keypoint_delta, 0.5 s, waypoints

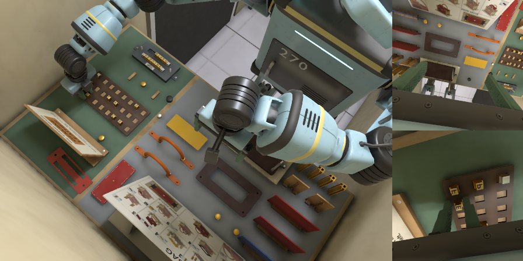R -304 1082 554, 0 100 -2, 64 1 77, 22. L 115 716 253, 0 100 0, -78 0 62, 110. Base. Camera 1115, 8 93 36, 100 -9 0

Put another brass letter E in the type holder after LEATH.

R500500500512500516487499485 L500500500500499500500499500 B499500500
